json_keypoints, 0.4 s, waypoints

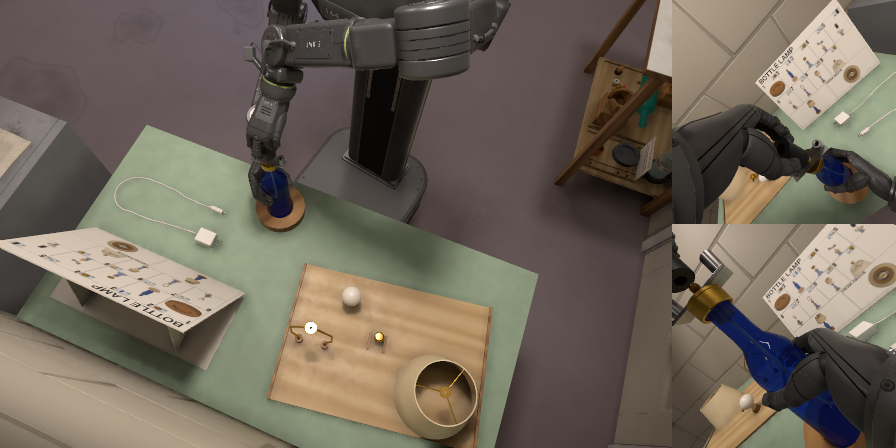R 435 -2 133, 24 97 -3, 97 -24 0, 47, tips 13 7 105, 18 67 106, 4 67 106, -10 68 103, -23 76 91. L 431 -18 314, 0 -1 -100, -99 -14 0, 22, tips 13 -20 104, 20 -53 105, 5 -57 105, -9 -36 47, -18 -35 43. Base. Camera 789 371 1126, -33 -20 -92, -56 83 2
{"right": {"points": [406.2, -118.6, 136.7, 402.1, 5.8, 132.7, 467.0, -10.0, 133.0], "thumb": [13.0, 7.2, 105.0], "index": [18.0, 66.7, 105.6], "middle": [3.5, 66.6, 105.8], "ring": [-10.3, 68.4, 102.6], "little": [-23.1, 76.1, 91.3]}, "left": {"points": [431.2, -16.9, 433.8, 410.3, -20.8, 313.9, 451.8, -15.0, 313.8], "thumb": [13.2, -20.4, 104.4], "index": [20.4, -52.8, 105.5], "middle": [4.8, -57.0, 105.0], "ring": [-8.6, -36.3, 47.0], "little": [-18.3, -34.7, 43.1]}, "base": [0.0, 0.0, 0.000]}

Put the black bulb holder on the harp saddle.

{"right": {"points": [406.2, -119.2, 136.4, 409.2, 3.5, 132.5, 459.9, -8.9, 132.7], "thumb": [11.7, 36.0, 101.0], "index": [17.6, 50.6, 103.3], "middle": [3.4, 56.4, 103.4], "ring": [-9.8, 60.7, 101.6], "little": [-22.9, 75.0, 91.4]}, "left": {"points": [431.4, -21.4, 425.1, 419.4, -23.5, 305.0, 446.0, -19.7, 305.3], "thumb": [13.2, -35.4, 100.4], "index": [18.4, -45.4, 102.4], "middle": [4.7, -49.0, 102.0], "ring": [-9.1, -35.7, 47.2], "little": [-18.0, -34.7, 43.2]}}
